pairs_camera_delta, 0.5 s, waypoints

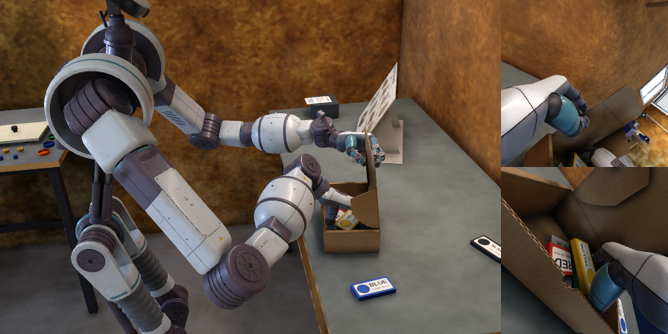R 291 209 1524, 14 97 18, 99 -14 -2, 48, tips 18 24 153, 28 92 154, 6 91 154. L 353 -18 1581, -4 62 -79, -97 15 16, 0, tips 21 -52 150, 31 -71 153, 6 -72 153. Base. Camera 946, -7 -88 -47

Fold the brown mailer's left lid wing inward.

R: position x=-1 y=+19 z=+8 rotation rx=-0.4 ry=-1.0 rz=+1.5 grip=-1 thumb thumb_x=+4 thumb_y=+1 thumb_z=+0 index index_x=+2 index_y=+0 index_z=+1 middle middle_x=+0 middle_y=+1 middle_z=+0 | L: position x=+2 y=+2 z=+1 rotation rx=-0.2 ry=+0.1 rz=+0.1 thumb thumb_x=+1 thumb_y=-3 thumb_z=-1 index index_x=+0 index_y=+3 index_z=-1 middle middle_x=+0 middle_y=+1 middle_z=-1 | base forward=+0 left=+0 turn_left=+0.0
